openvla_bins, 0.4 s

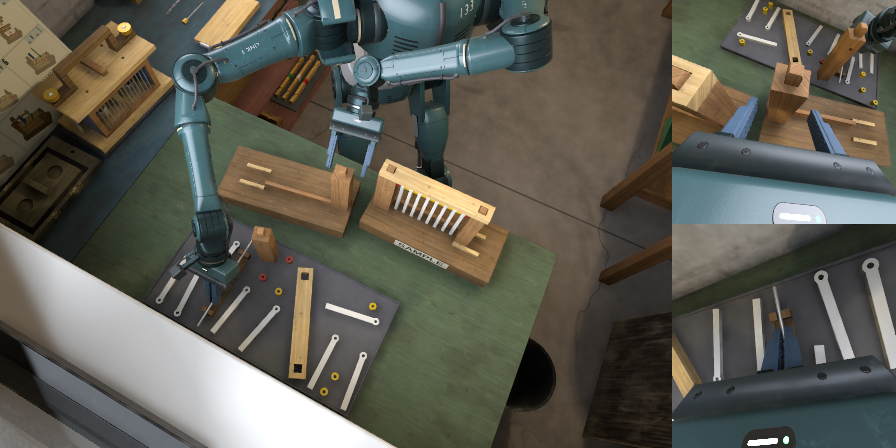R -280 169 1037, -13 79 59, -88 -37 31, 4. L 25 -130 1018, -24 91 34, -95 -28 10, 70. Base. Camera 1907, 1 -38 -92

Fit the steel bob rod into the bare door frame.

129 124 120 128 127 125 0 127 132 130 128 128 128 162 128 128 128
